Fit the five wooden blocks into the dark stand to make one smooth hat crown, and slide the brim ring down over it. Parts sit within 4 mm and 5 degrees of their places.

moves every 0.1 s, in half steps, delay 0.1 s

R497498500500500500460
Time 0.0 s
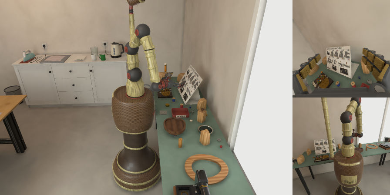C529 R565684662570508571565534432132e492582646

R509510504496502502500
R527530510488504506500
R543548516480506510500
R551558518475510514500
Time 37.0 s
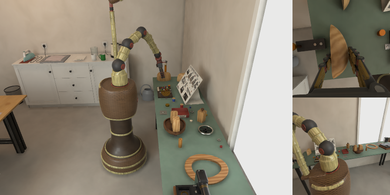C529 R547758857524597499494500400049e485613800

R497422473501504498500
R493424442500510500500
R491436417500514500500
R492450402500516500500
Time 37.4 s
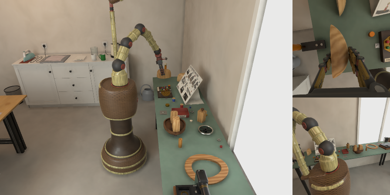C529 R546743849524597499489501401049e480600789

R491462397498518499500
R491464394497518500500
R489468393497518500500
R489468393497518500500
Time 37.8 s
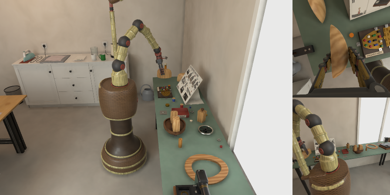C529 R545737829524597496478501402049e477592779

R489468393498518499500
R490470391500520500500
R490470391499520502500
R490470391497518500500
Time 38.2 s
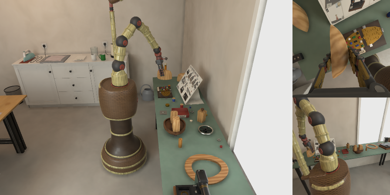C529 R543731806523597493465501406049e473584766

R491472394497518500500
R489474393498520499500
R489472393498520499500
R489472393497518500500
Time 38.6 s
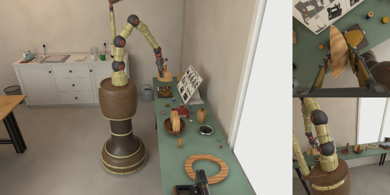C529 R542725780521597489451501413049e466577751

R490474391497518500500
R490474391498520499500
R489474393498520499500
R489474393497518500500
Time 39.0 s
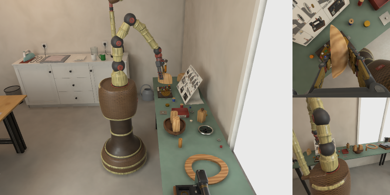C529 R540720757520597486439501421049e460573741

R491474394497518500500
R492474392498518499500
R490474391497520500500
R490474391499520502500
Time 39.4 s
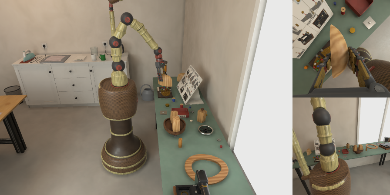C529 R539716736518597484430501428049e455572735

R492476392497518500500
R492476392498518499500
R492476392498520499500
R493476391497520500500
